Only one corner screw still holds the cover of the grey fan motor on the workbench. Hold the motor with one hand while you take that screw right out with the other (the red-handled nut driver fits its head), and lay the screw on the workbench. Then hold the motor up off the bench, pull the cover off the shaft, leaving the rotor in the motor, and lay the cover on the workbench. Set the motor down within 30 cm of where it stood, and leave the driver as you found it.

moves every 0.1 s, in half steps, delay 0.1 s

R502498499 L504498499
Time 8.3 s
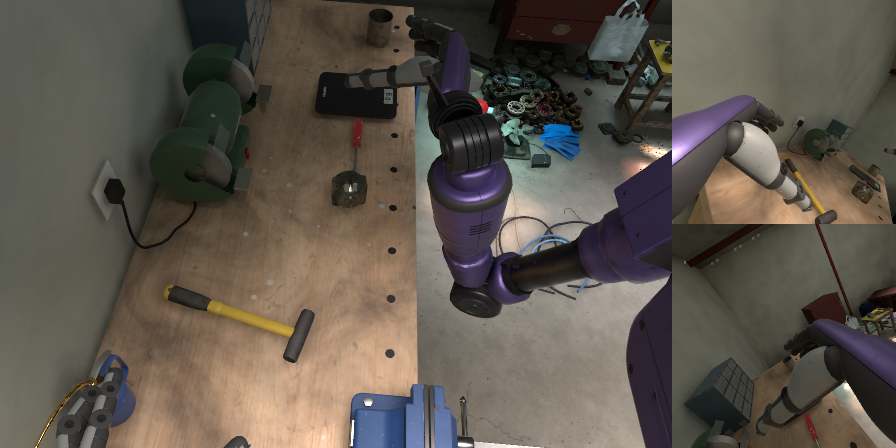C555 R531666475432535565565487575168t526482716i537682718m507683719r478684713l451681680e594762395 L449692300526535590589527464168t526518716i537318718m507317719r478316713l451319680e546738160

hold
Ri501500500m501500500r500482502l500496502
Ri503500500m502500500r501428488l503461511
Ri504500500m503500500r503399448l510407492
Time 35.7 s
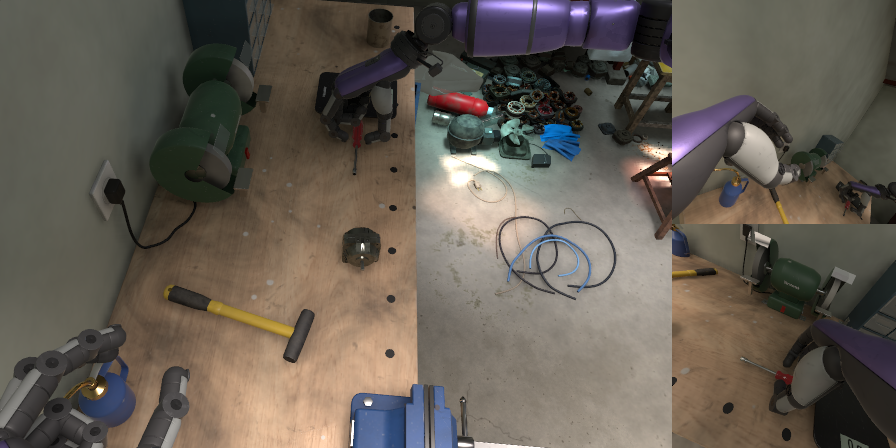C555 R520742487497596472400500508019t529550696i529614697m511576630r483571616l462568604e673649478 L449641300526535590589527464051t527461718i541386720m511382719r483430616l463431604e550688164

Lt500488500m500505500
Lt500498499i500503499m500503499
R503502497 Lt501485496i499509498m500511497r500499497l500500497
R503506497 Lt500499500i500501500m500501500r500499500l501500500
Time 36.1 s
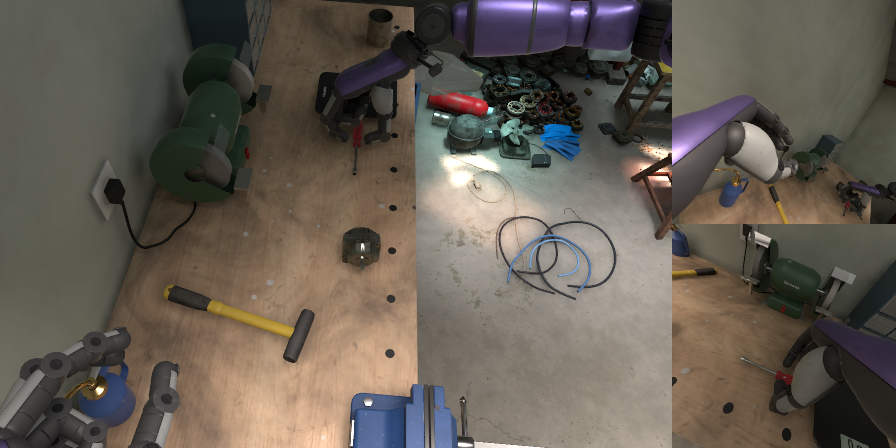C555 R520742487497596472400500508019t529550696i529614697m511576630r483571616l462568604e673649478 L449641300526535590589527464030t527448717i541392719m511391718r483430615l463431603e550688164

R504508499 Lt501484496i499506498m500505498r500500498l501500498
R504508499 Lt499505502i501495501m500496502r500500502l500500502
R505508497 Lt500499500i500499500m500501500r499500500l500500501
R505508497 Lt499506503i501495502m500496502r500500501
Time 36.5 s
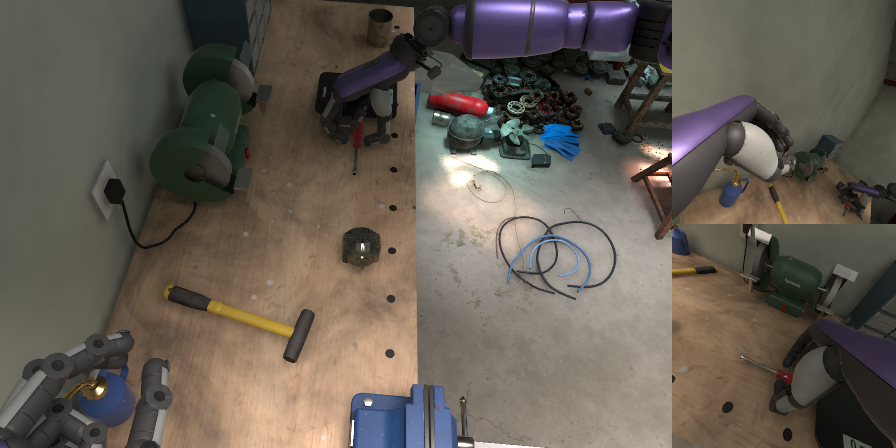C555 R520744487498596472400500508019t529550696i529614697m511576630r483571616l462568604e672650477 L449641300526535590589527464026t527444717i541392719m511392719r483429615l463431604e550688164

R504506499
R504496499i500500501 L504498499
Lt500501500
hold
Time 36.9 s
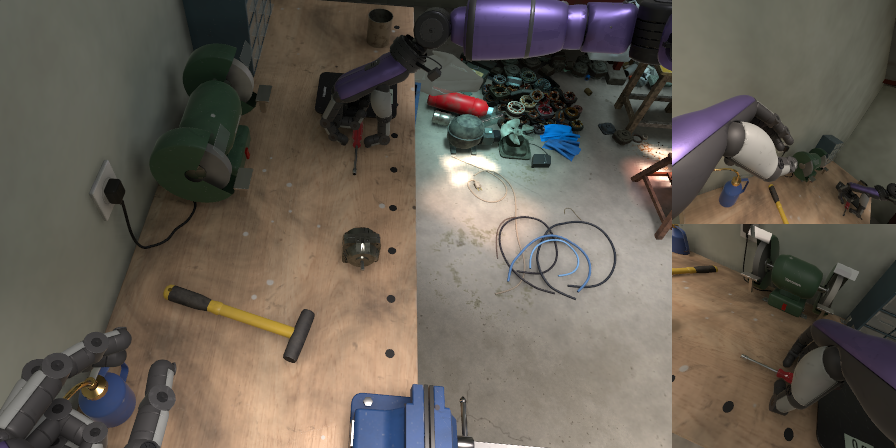C555 R520744487497596472400500508019t529550696i529614698m511576630r483571616l462568604e673650477 L449641300526535590589527464030t526446718i541390720m511390720r483429615l463431604e550688164

hold
hold
hold
Rt500504500i500495500
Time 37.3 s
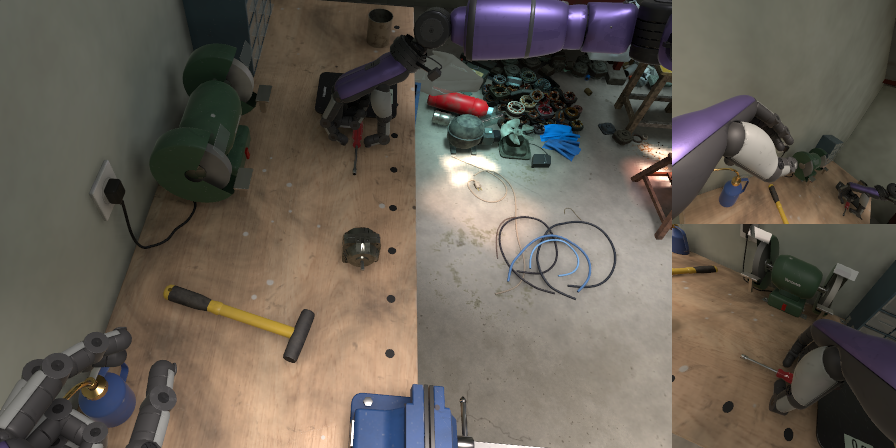C555 R520744487497596472400500508019t529550696i529614698m511576630r483571616l462568604e673650477 L449641300526535590589527464030t526446718i541390720m511390720r483429615l463431604e550688164

Rt500505500
Ri500494500
Rt500503500i501494500
Ri501494500
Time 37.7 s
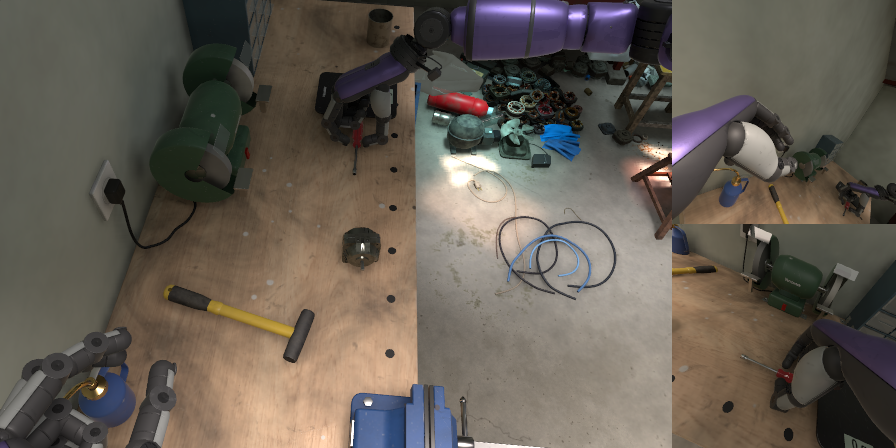C555 R520744487497596472400500508011t529555696i530608699m511576630r483571616l462568604e673650477 L449641300526535590589527464030t526446718i541390720m511390720r483429615l463431604e550688164

Rt500502500i501494500
Rt500503500i500494500
Rt500503500i500494500
Rt500504500i501494500
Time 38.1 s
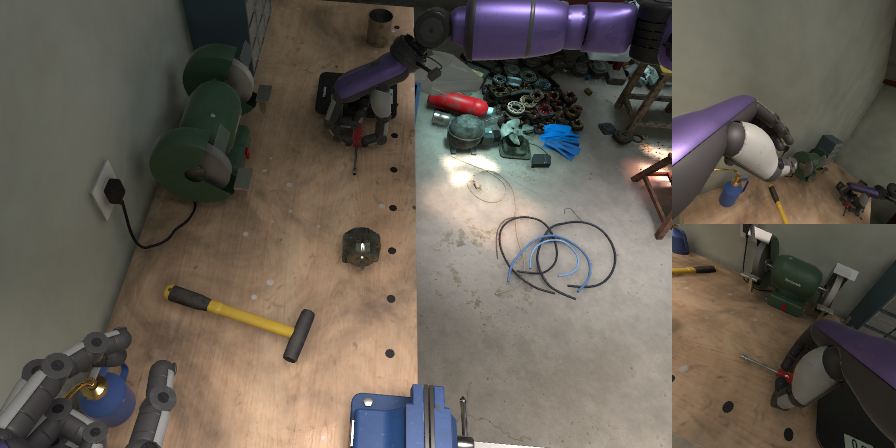C555 R520744487497596472400500508005t529558696i531601699m511576630r483571616l462568604e673650477 L449641300526535590589527464030t526446718i541390720m511390720r483429615l463431604e550688164

Rt500500499i500498498
Rt501503498i501496497m500500497r500500497l501500497
Rt501506497i501494496m500499494r500500495l501501495
R504500499i501494497r500500495
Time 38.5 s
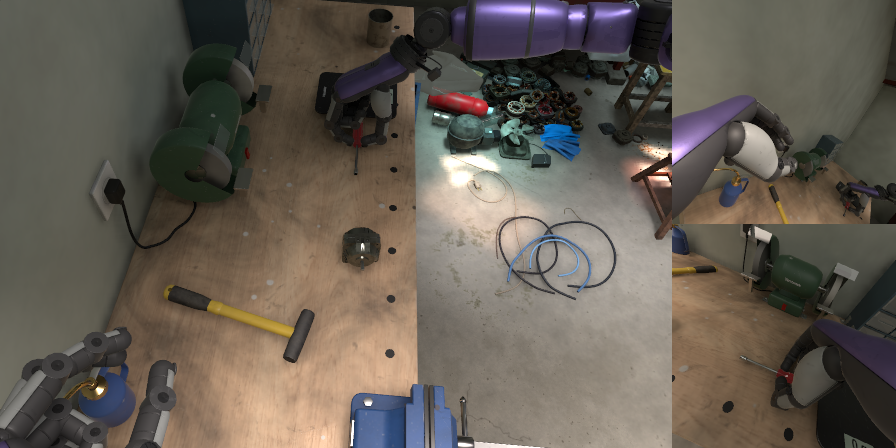C555 R520744487497596472400500508004t529558695i531599698m511576628r483570614l463569603e673650477 L449641300526535590589527464030t526446718i541390720m511390720r483429615l463431604e550688164

Rt501508498i501493497m500500494r500500495l501501496
Rm500500494r499500495l501501496
Rm500500494r499501495l501501496
Rm500500495r500501495l500501496
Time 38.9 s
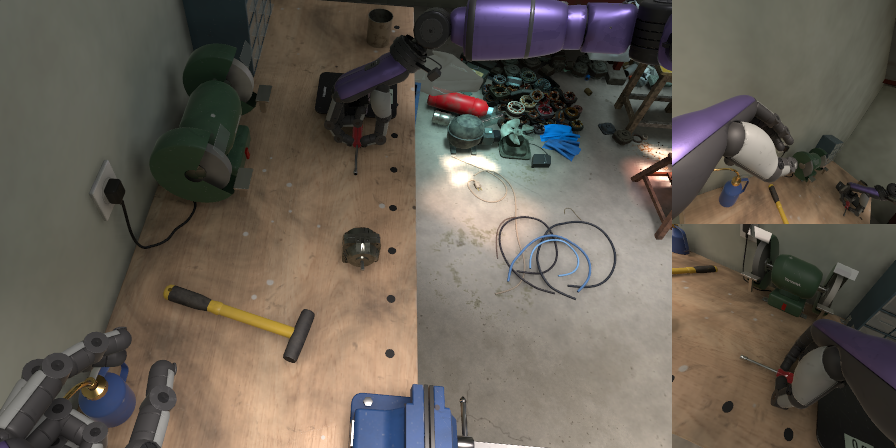C555 R520745487497596472400500508002t529559695i531599698m512575620r483570607l463570597e673650477 L449641300526535590589527464030t526446718i541390720m511390720r483429615l463431604e550688164

R503500497m500500495r500501495l500501496
Rm500500495r500501495l500501496
Rm500501496l500501496
R506500498m500502497r499502497l500501497
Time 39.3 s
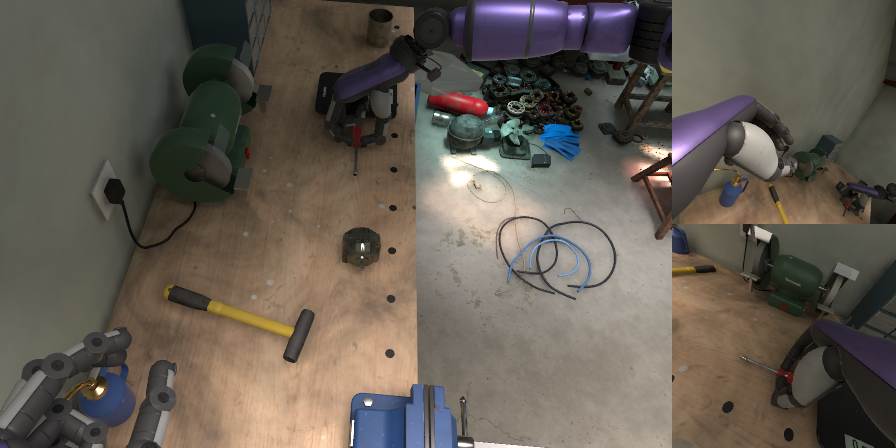C555 R520745487497596472400500508002t529559695i531599698m512576612r483571600l462572591e672650477 L449641300526535590589527464030t526446718i541390720m511390720r483429615l463431604e550688164

hold
Rm500502498r499503499l500501499
hold
hold
hold
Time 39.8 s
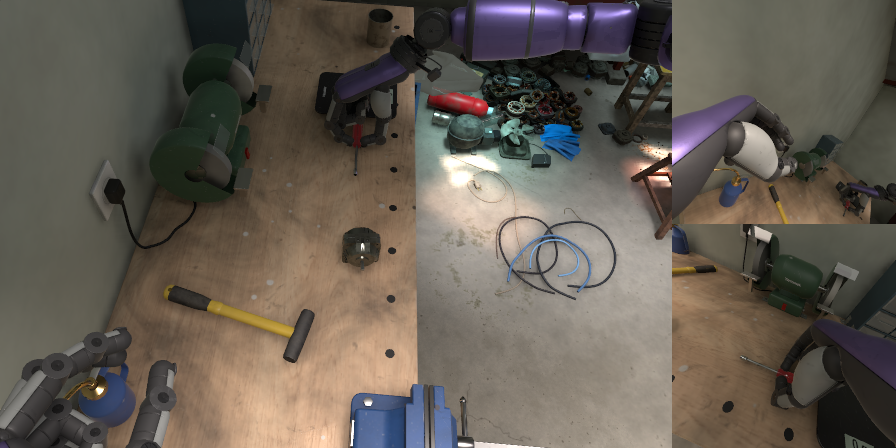C555 R520745487497596472400500508004t529559695i531599698m512579609r482575598l461573589e673650477 L449641300526535590589527464030t526446718i541390720m511390720r483429615l463431604e550688164

R504486499 L516498504493492506500
R503470497 L526498505489484513500
R505446495 L535496507488478516500
R503434489 L535496507488480516500
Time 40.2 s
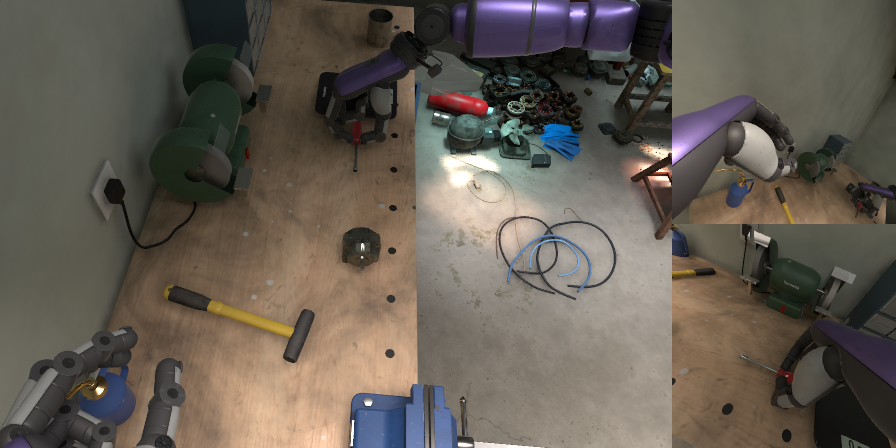C555 R520739487497596472400499509004t529559696i531599698m512579609r482575598l461573589e674648478 L452642301514542590591532472030t526446718i541390720m511390720r483429615l463431604e553690160

R491422473 L532500510486482516500
R482420455499498498500 L530502513486482516500
R477416438e457448526 L532504512486484516500
R475412428e449442528 L534502512486484516500
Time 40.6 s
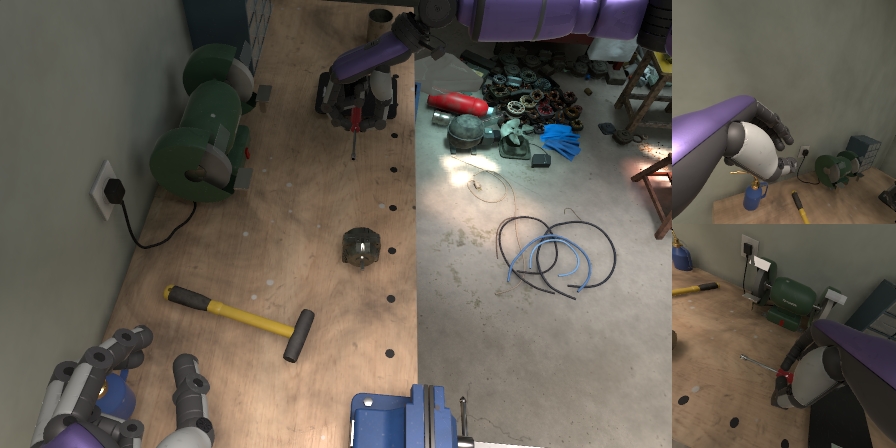C555 R517723480497596473400499509004t529559696i531599698m512579609r482575598l461573589e675643480 L457643302494551586590540482030t526446718i541390720m511390720r483429615l463431604e558695162

R471414423e444436529 L535502514486484516500
R470422417498496499500 L533502516486484516500
R471438406497494495500 L531504517485484514500
R474450401497492495500e416390535 L529502515487484514500e504506522
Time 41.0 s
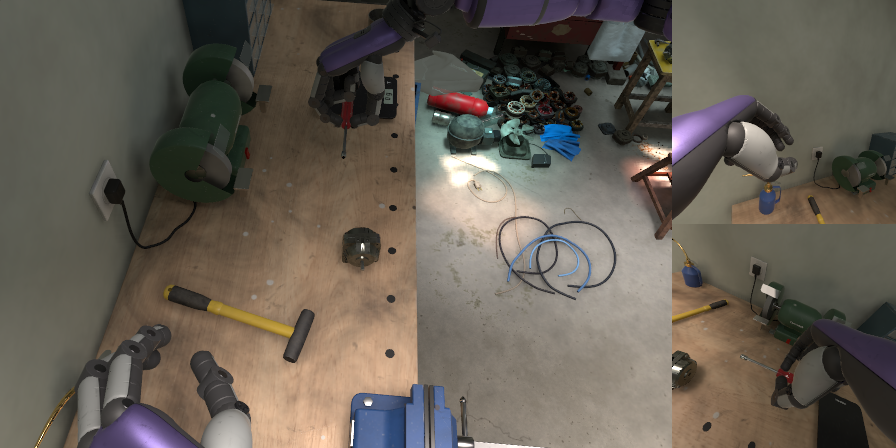C555 R510707463500596473400502508004t529559696i531599698m512579609r482575598l461573589e668634484 L461643304475557578587549491030t526446718i541390720m511390720r483429615l463431604e564702170

R481464420497494497500e425388528 L524504512489488511500e495494503
R491476444498496501500e439398520 L517504508492494508500e488488493
R499484459496498501500 L515502509493498506500e485488490
R502486460496498501500 L512502507495496503500e483488492
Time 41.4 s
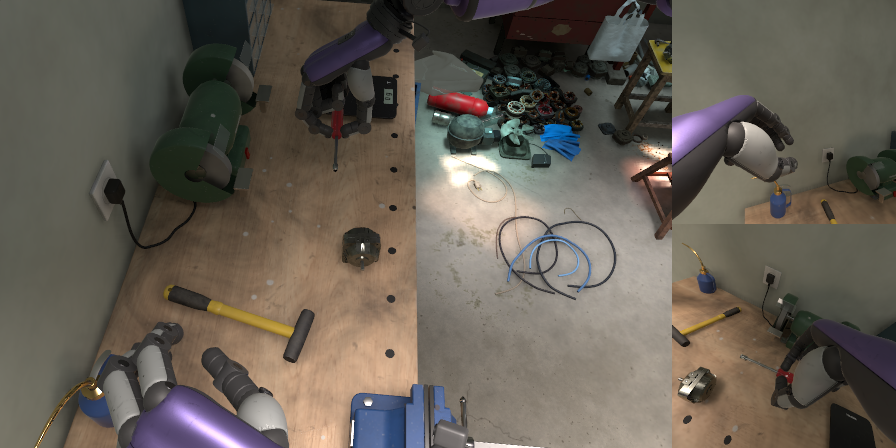C555 R506702450504596474400506505004t529559696i531599698m512579609r482575598l461573589e660621487 L464644305465560572583555495030t526446718i541390720m511390720r483429615l463431604e565703172

R499482463496498501500 L512500505495494503500e486488495
R499478463498498499500e430352510 L516500504493494506500e487488497
R496476460e419332505 L518500506494494508500e489490497
R493476450499498498500e404320496 L519502509491492506500e485490498
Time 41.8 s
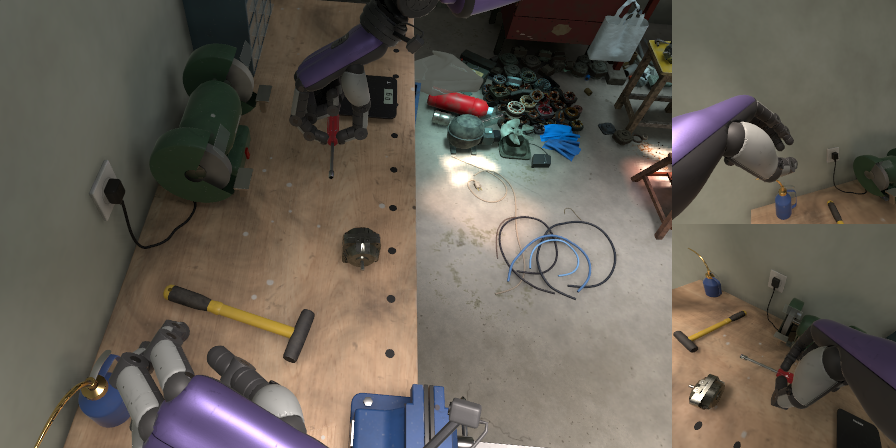C555 R504699444506596473400508504004t529559696i531599698m512579609r482575598l461573589e656612488 L466644305459560568582558498030t526446718i541390720m511390720r483429615l463431604e564702172

R486474448e392316483 L517504508491490506500e484488500
R479470427499498498500e376324469 L521502509490488511500e482486501
R472466410501496498500e365350457 L526504512487486514500e476482502
R469462397501496496500e368390454 L529504515485482514500e471478508
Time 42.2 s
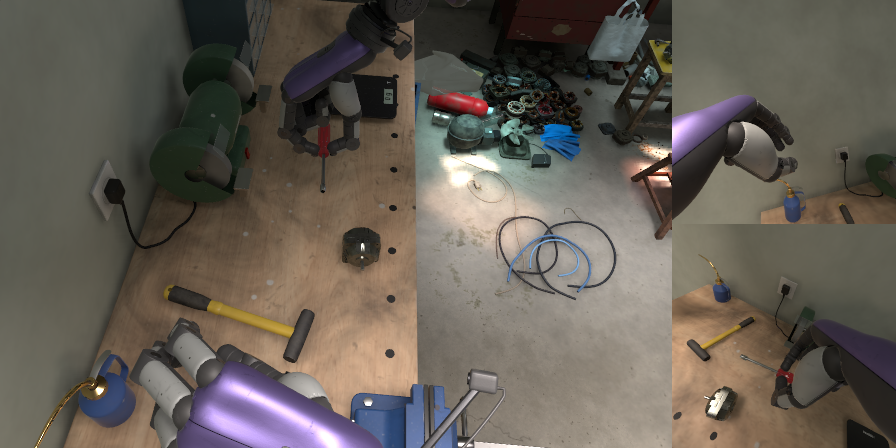C555 R499694430510596473401511502004t529559696i531599698m512579609r482575598l461573589e640582487 L469645306448561560577564502030t526446718i542390720m511390720r483429615l463431604e563702173

R468462395499496496500 L529506517485482514500e479486522
R469464397499496496500 L529506517485482512500e491498536
R469462397498496499500 L529508517485484512500
R468460395498498499500 L527506516485484512500
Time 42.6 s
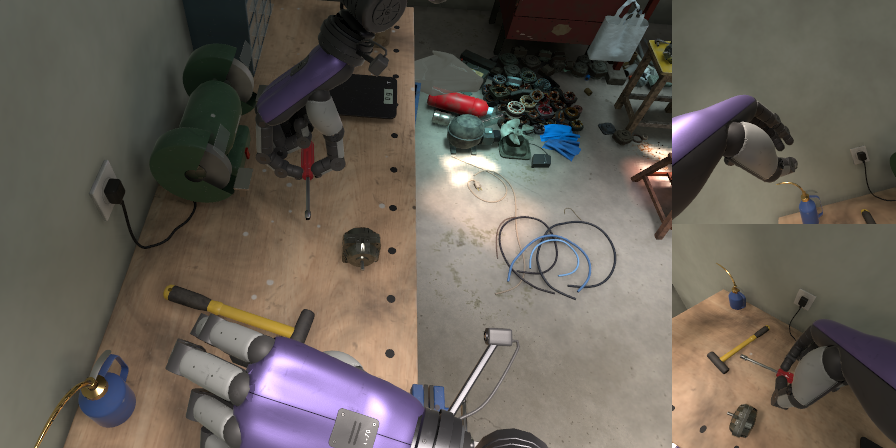C555 R490686406518595474402518499004t529559696i531599698m512579609r482575598l461573589e614559475 L474646308431558543567574507030t526446718i542390720m511390720r483429615l463431604e563702181

R468462395497498497500 L527508516485482512500
R466462395497496497500 L527508518485482514500
R466464395499494496500 L527508518485482514500
R468462395499496496500 L525510516485482512500e498496538
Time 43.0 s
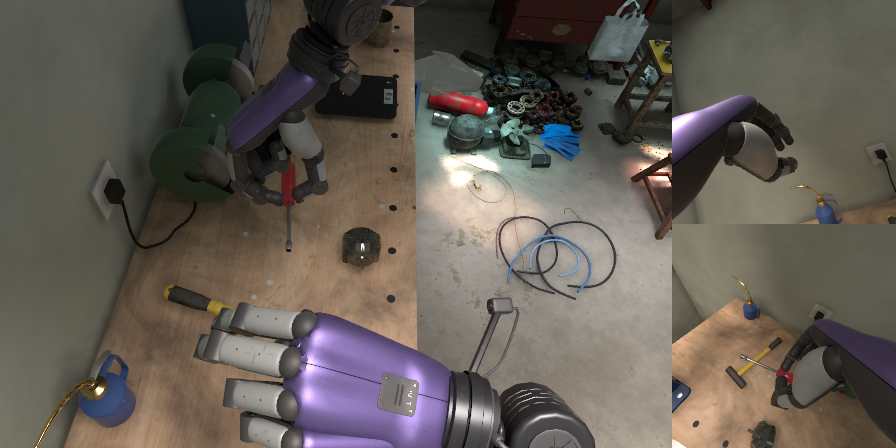C555 R483679385524594475403523496004t529559696i531599698m512579609r482575598l461573589e597547462 L479648310420553527557582509030t526446718i542390720m511390720r483430615l463431604e566704191

R468462393497496497500 L525508516485482512500e494494539
R468462393497496497500 L525508516485482512500e496494538
R469464397497496497500 L525510516485480512500
R466462395497496497500 L523508517485480514500
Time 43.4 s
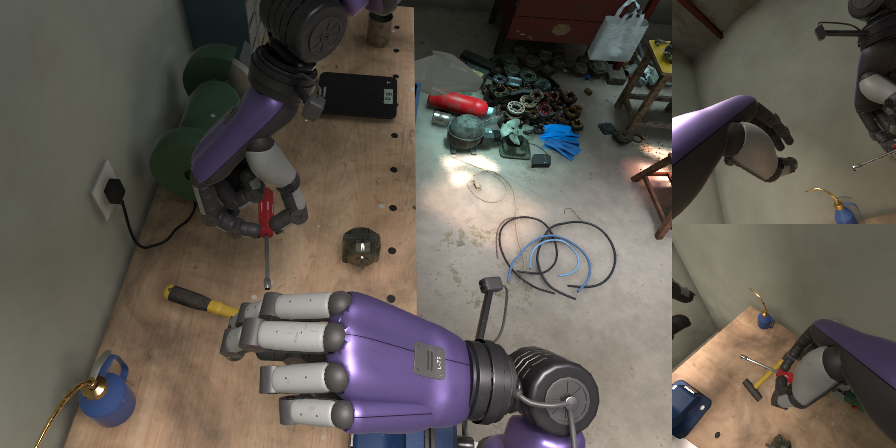C555 R476671363530592476404529493004t529559696i531599698m512579609r482575598l461573589e582541448 L483649311411545509546588509030t526446718i542390720m511390720r483430615l463431604e567704200

R468462395497496497500e413528438 L523510517485482512500e482482532
R469464397499496496500e416536440 L523510517485482512500e460466527
R470466402499496496500e418542441 L521510515484482510500e451458525
R478472409497498497500e425562460 L513506509489488505500e466468519
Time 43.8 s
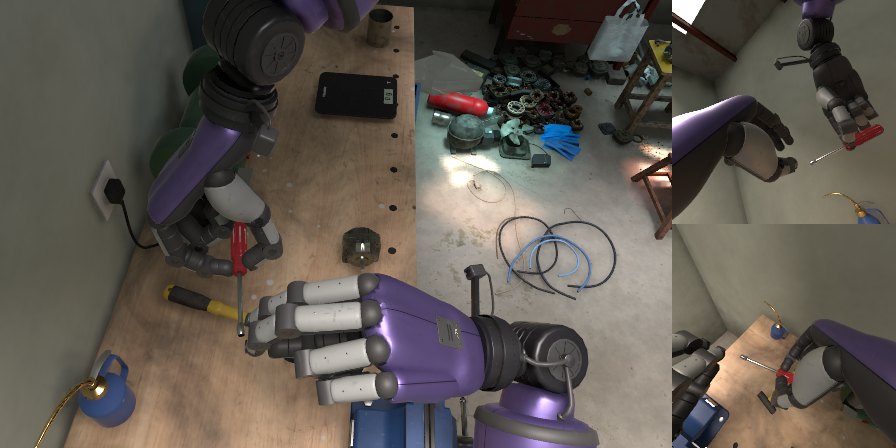C555 R470664344535591478406533490004t529559696i531599698m512579609r482575598l461573589e571541438 L487650313407535493535594506030t526446718i542390720m511390720r483430615l463431604e564701206

R489480418496498499500e433586482 L505500503e483484507
R501492432e443592494 L502498499499500496500
R507498442e451588496
R507498465e464568497 L502498501
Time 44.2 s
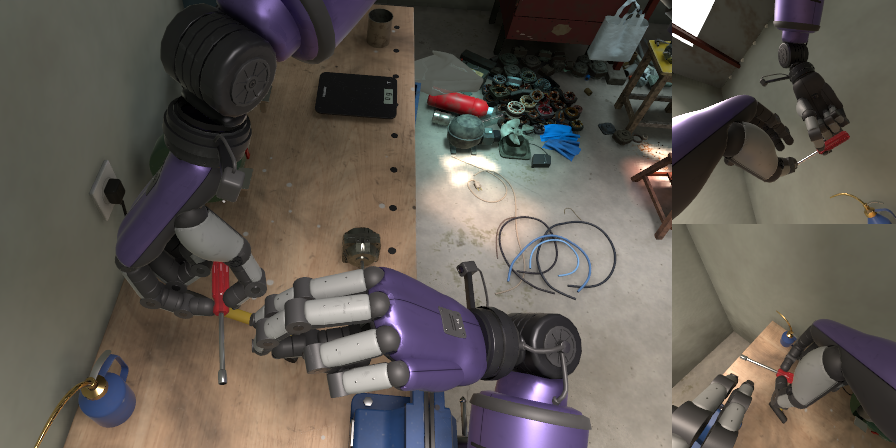C555 R467661327537591479407535489004t529559696i531599698m512579609r482575598l461573589e560552433 L488651313406533488533594505030t526446718i542390720m511390720r483430615l463431604e560698209

R507498486t502508497i501494498r500501499e476544496
hold
hold
L483508498e472482489
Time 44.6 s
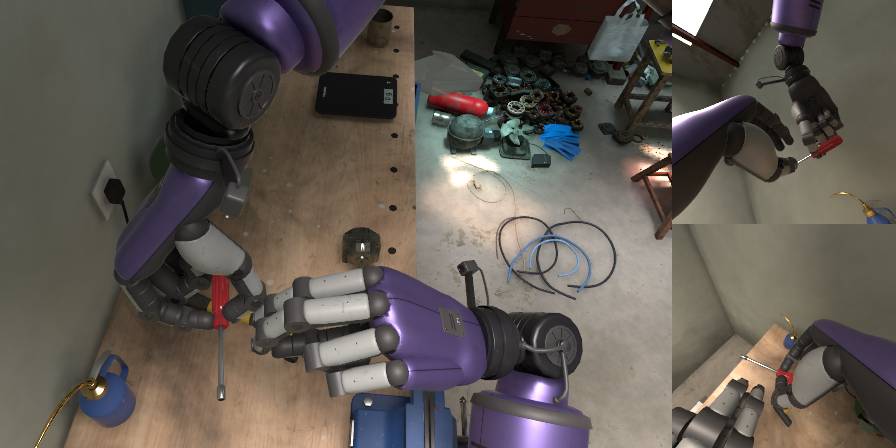C555 R468661324536590477407534489003t530560695i531600698m512579609r482575598l461573589e558558435 L488651314407534488534594504030t526446718i542390720m511390720r483430615l463431604e560698209

R502498499 L462516496500498500500e455466485
L448520493498496499500e461470485
L451518494498496499500
L464512497e505504495
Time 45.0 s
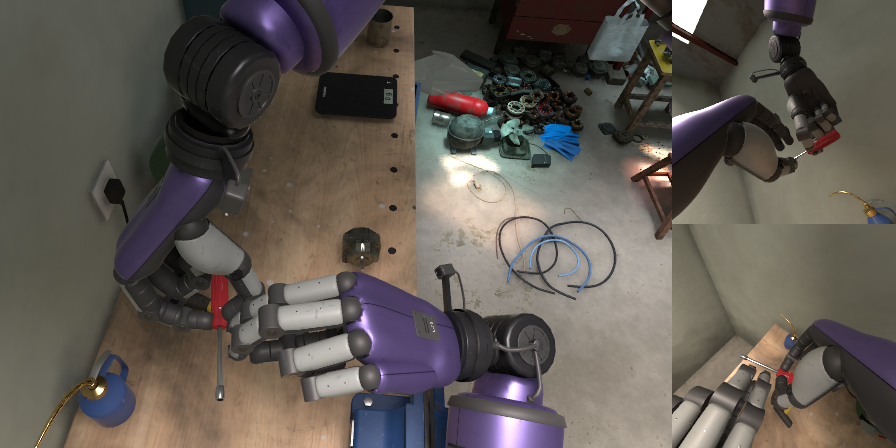C555 R467661324536590477407534488003t530560695i531600698m512579609r482575598l461573589e558558435 L478655312407534486533594505030t526446718i542390720m511390720r483430615l463431604e554693207

L474508496e509508494
L478508495e501502489
L478510495e494498487
L487506497e494496491
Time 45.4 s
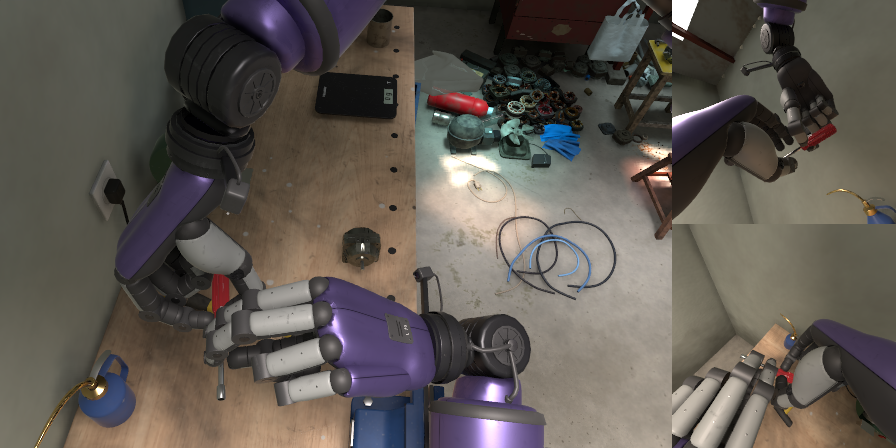C555 R468661324536590477407534489003t530560695i531600698m512579609r482575598l461573589e558558435 L473657312407534485534594505030t526446718i542390720m511390720r483430615l463431604e555694206

hold
hold
Lt500495500i500506500m500505500
Lt500494500m500506500
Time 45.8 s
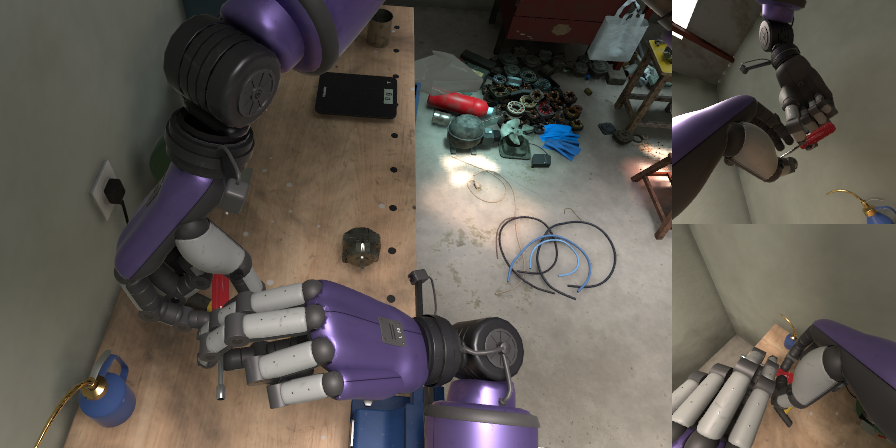C555 R468661324536590477407534488003t530560695i531600698m512579609r482575598l461573589e558558435 L472657312407534486534594505030t526446718i542390720m511390720r483430615l463431604e555694205

Lt500494500i500507500m500506500
Lt500495500i500507500m500506500
Lt500495500i500507500m500506500
Lt500495499i500507499m500506499
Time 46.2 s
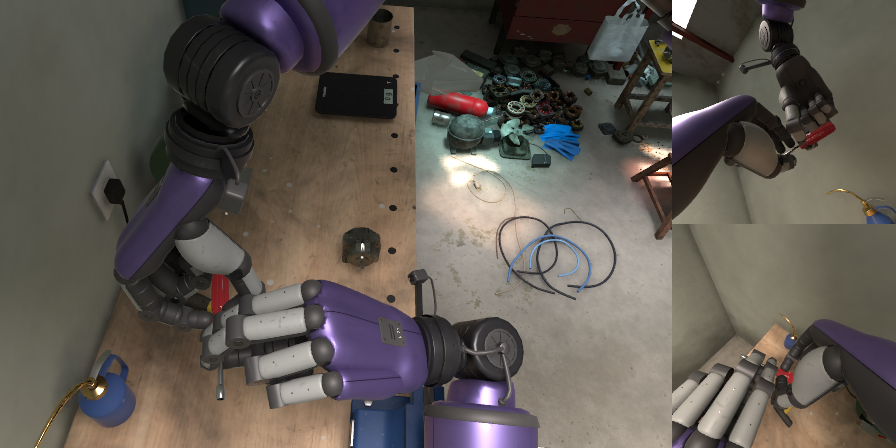C555 R467661324536590477407534488003t530560695i531600698m512579609r482575598l461573589e558558435 L471657312407534486534594505011t527438718i542401720m511400720r483430615l463431604e555694205

Lt500495499i500507499m500506499
Lt499496500i500506500m500505500
Lt499501500i499500500m500505500
Lt500496499i499503499m500501499
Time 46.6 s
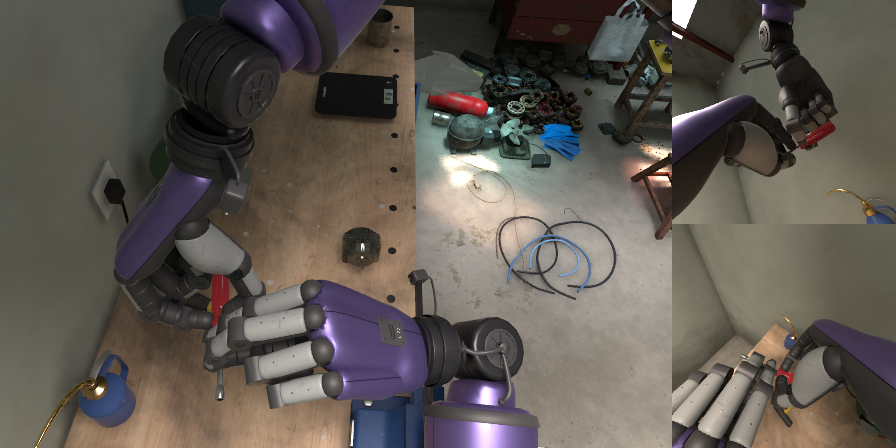C555 R467661324536590477407534488003t530560695i531600699m512579609r482575598l461573589e558558435 L471657312407534486534594505004t526436718i542406720m511405720r483430615l463431604e555694205

Lt501485495i498507497m500504497r500499496l501499496
Lt502476492i498511496m499507495r500500495
Lt502476492i497512495m499510495r500500495l501499496
Li497513495m499511495r500500495l501499496
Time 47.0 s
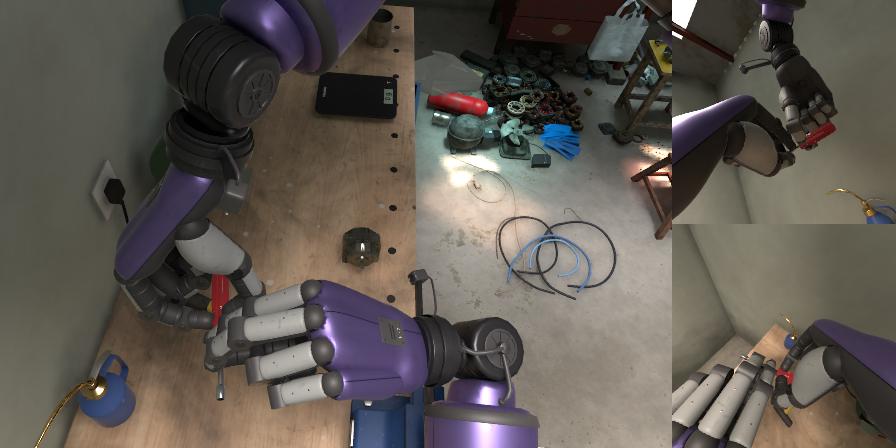C555 R467661324536590477407534488003t530560695i531600699m512579609r482575598l461573589e558558435 L471657312407534486534594505001t526433717i542407720m511405719r483429611l463430600e555694205

Lr500499495l501499496
Rt500506498i501492497 Lt503477492r499499495l501499496
Lr499499495l500499496
hold
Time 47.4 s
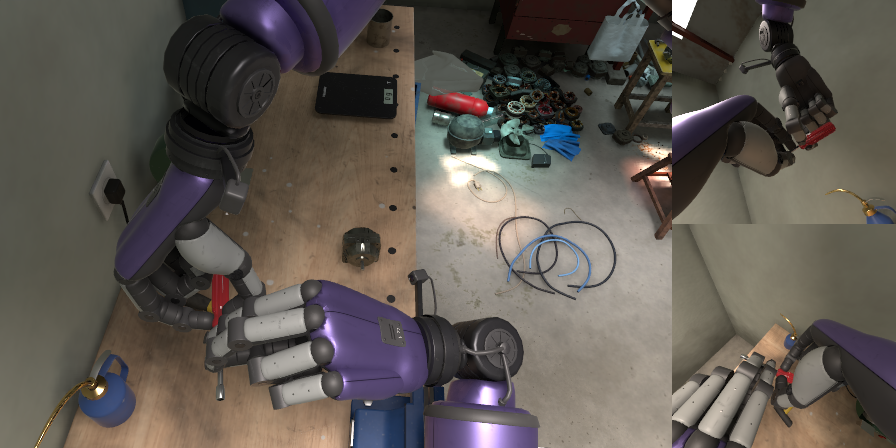C555 R467661324536590477407534488003t530560695i531600699m512579609r482575598l461573589e558558435 L471657312407534486534594505001t526433717i542407719m511406719r483429604l463429594e555694205

Lr500499495l500499496
Rt501505498i501494497
Rt500502499i500498499 Lr500498497l500499497
Rt500499500i500501500
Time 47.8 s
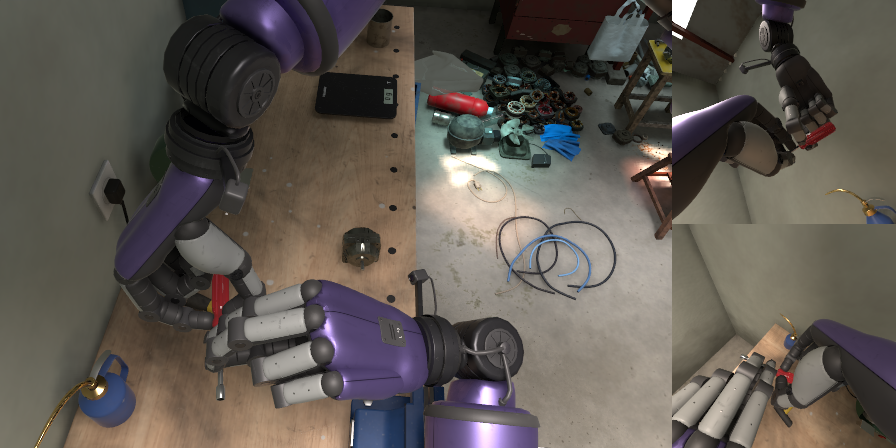C555 R467661324536590477407534489004t530559695i531600699m512579609r482575598l461573589e558558435 L471657312407534486534594505001t526433717i542407719m511406719r483428599l462427590e555694205

Rt500498500i500502500 Lr499497498
Rt500497500i500503500
Rt500496500i499504500
Rt499489500i498513499m500498509r500496505l501497506
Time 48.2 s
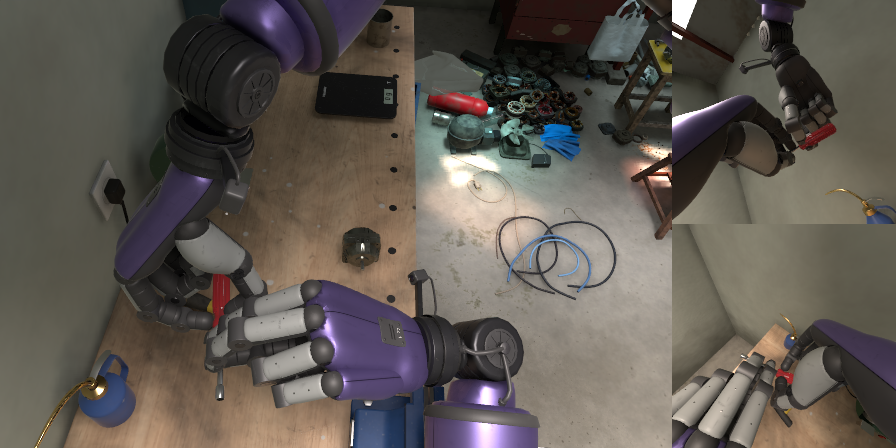C555 R467661324536590477407534488009t529556695i530604699m512579609r482575598l461573589e558558435 L471658312407534486534594504001t526433717i541407719m511405719r482425598l461427589e555694205

Ri498513499m499499510r500496511l501498505
Rt500495500m499499510r500496511l501497510
Rm499500510r501499504l500499506
R502496501m500499509r501500504l500500505
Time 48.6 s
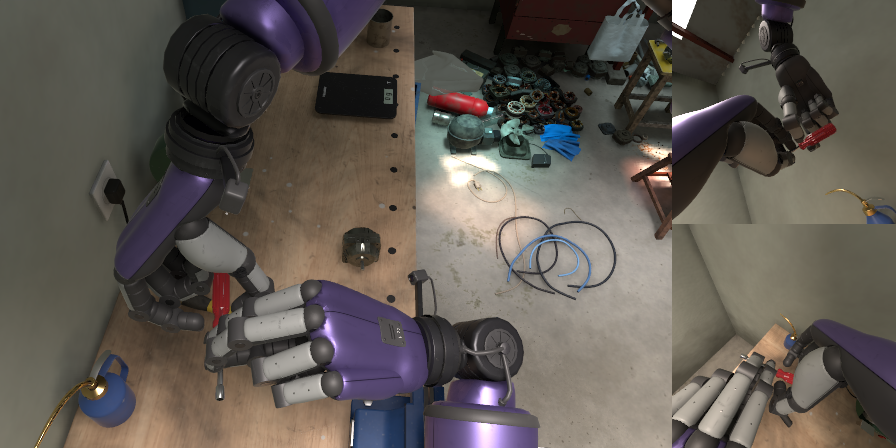C555 R467661324536590477407534488023t529547695i529617698m511577621r483570609l462570598e558558435 L471658312407534486534594504001t526433717i541407719m511405719r482425598l461427589e555694205

R499484502m500499506r500500504l501500503
R492470508m500500503l501500503
R488460516r499500504
R486460524l501499502
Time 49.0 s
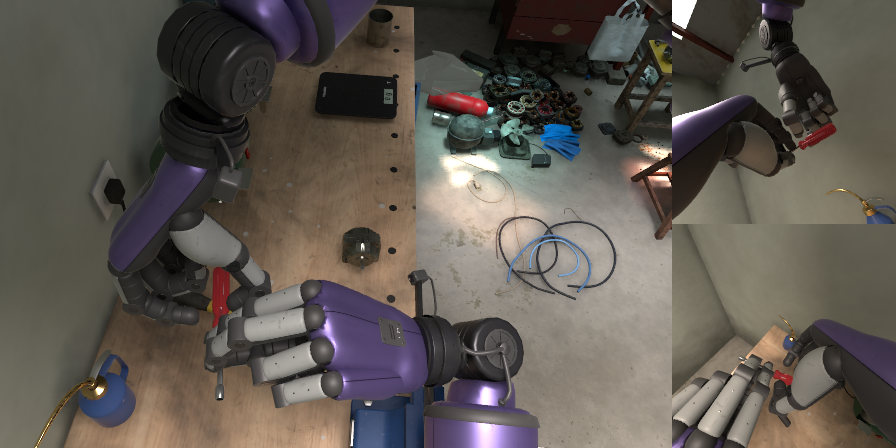C555 R466657325536590477407534489023t529548695i529617698m511576629r483570613l462570602e559557435 L471657312407534486534594504001t526433717i541407719m511405719r482425598l461427589e555694205

R487460543
R485458560m500500501l501499501
R483458569e499520511
R486462564e493522506
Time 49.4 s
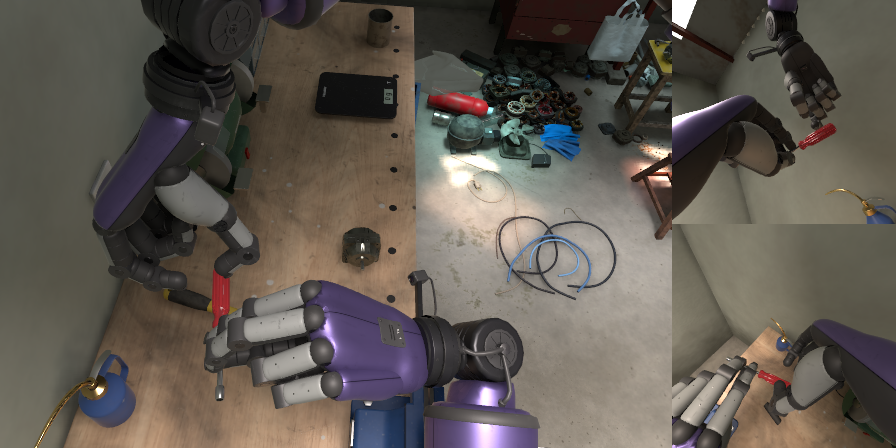C555 R462648338536590477407534488023t529548695i529617698m511576630r483570616l463569604e563556440 L471657312407534486534594504001t526433717i541407719m511405719r482425598l461427589e555694205

R493478537e484520494
hold
hold
hold
